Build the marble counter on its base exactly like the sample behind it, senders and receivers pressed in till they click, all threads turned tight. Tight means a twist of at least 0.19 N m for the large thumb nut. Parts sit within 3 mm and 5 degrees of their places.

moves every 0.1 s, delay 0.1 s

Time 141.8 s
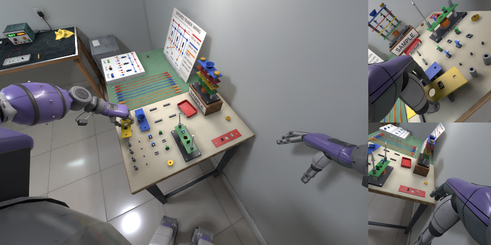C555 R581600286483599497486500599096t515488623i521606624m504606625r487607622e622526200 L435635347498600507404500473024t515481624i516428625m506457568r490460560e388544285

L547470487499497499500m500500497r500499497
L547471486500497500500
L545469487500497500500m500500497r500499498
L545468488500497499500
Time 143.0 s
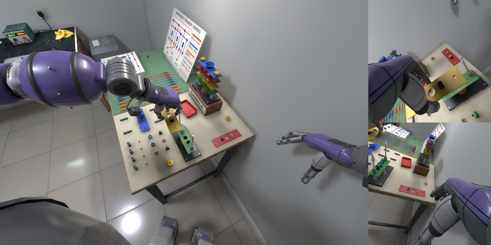C555 R581600286483599497486500599096t515488623i521606624m504606625r487607622e622526200 L490600330497600507408500462025t515481624i516428625m506456563r490458556e396540297

L536507489
L520513495500499500500
L507515498500499500500
L500510500
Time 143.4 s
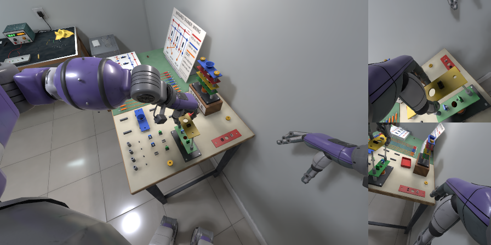C555 R581600286483599497486500599096t515488623i521606624m504606625r487607622e621526200 L502604326497600507409500459025t515481624i516428625m506456563r490458556e407547304

hold
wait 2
L500501500
hold
L500503500499499500500
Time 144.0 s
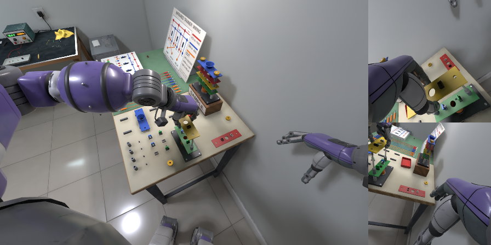C555 R581600286483599497486500599096t515488623i521606624m504606625r487607622e622526200 L502605326497600507409500459025t515481624i516428625m506456563r490458556e407548304

L501504500
L501506500
L500506500
L499505500
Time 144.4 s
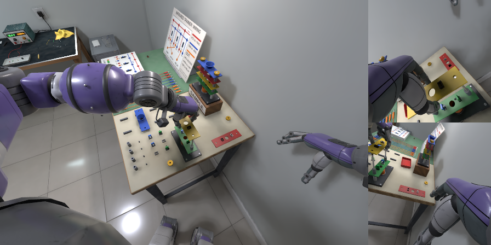C555 R581600286483599497486500599096t515488623i521606624m504606625r487607622e622526200 L503607326497600506409500458025t515481624i516428625m506456563r490458556e408549304

hold
hold
L500500500t502485497i501514497m500499500r500499499
hold
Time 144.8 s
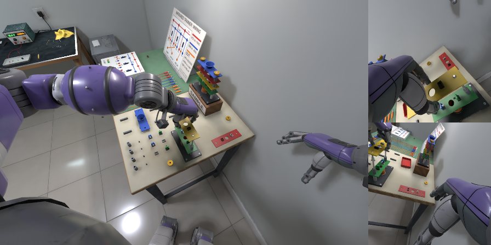C555 R581600286483599497486500599096t515488623i521606624m504606625r487607622e622526200 L502608326497600506409500458025t515481624i516428625m506456563r490458556e408549304

L500505500
L500514500
L500523500
L501531500e504511498
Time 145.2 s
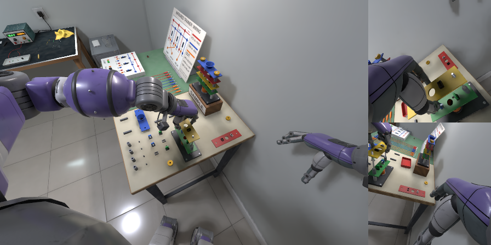C555 R581600286483599497486500599096t515488623i521606624m504606625r487607622e622526200 L502612326497600506409500458025t515481624i515428625m506455563r490457555e408550304

L500532500
L500526500
L500520500
L500514500
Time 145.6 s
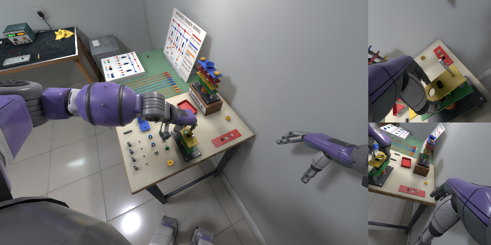C555 R581600286483599497486500599096t515488623i521606624m504606625r487607622e622526200 L503625327497600506409500458025t515481624i515428625m506455563r490457555e410556303

L500509499
hold
L501501500
hold
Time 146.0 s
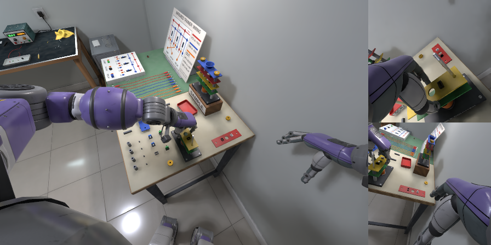C555 R581600286483599497486500599096t515488623i521606624m504606625r487607622e622526200 L503627326497600506409500458025t515481624i515428625m506455563r490457555e411557302

L500500500
Lt501493499i501507499
Lt500499500i500500501
Lt500501500i500499500
Lt500502500i500499500
Lt500502500i500498499
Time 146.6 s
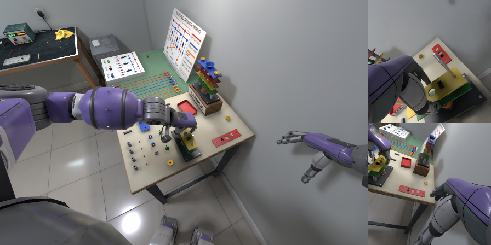C555 R581600286483599497486500599096t515488623i521606624m504606625r487607622e622526200 L503627326497600506409500458028t515483624i515426626m506455563r490457555e411557302

Lt500502500i500498500
L500498500t500507500i500492500m500501504r500502504
L500496500t500506500m500500506r500503506
L500492500t500504500m500500506r500502508
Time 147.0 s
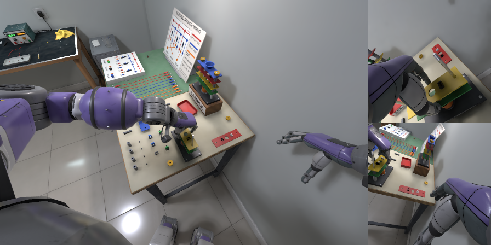C555 R581600286483599497486500599096t515488623i521606624m504606625r487607622e622526200 L503627326497600506409500458032t515486624i515422625m506455564r490457556e411557302

L500488500i500498500m500500506
L500489500m500501505r500500504
Lm500501504
L500499500r500500502
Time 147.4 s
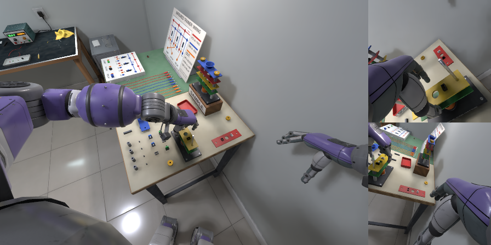C555 R581600286483599497486500599096t515488623i521606624m504606625r487607622e622526200 L503623326497600506409500458038t515490624i515417625m506456573r490460565e410556303

hold
hold
L493497498t500494500i500505500
L486495494t500488500i500511500
L476494490t500488500i500512500
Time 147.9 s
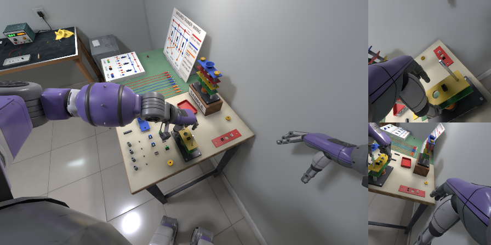C555 R581600286483598497486500599096t515488623i521606624m504606625r487607622e621526200 L501622326497600506409500458034t515487624i515420626m506456574r490460566e407554301

L470496487501500500500t500490500i500511500
L464501490503500501500t500498500i500506500
L462508494504501502500t500498500
L462514498505501503500t499500500
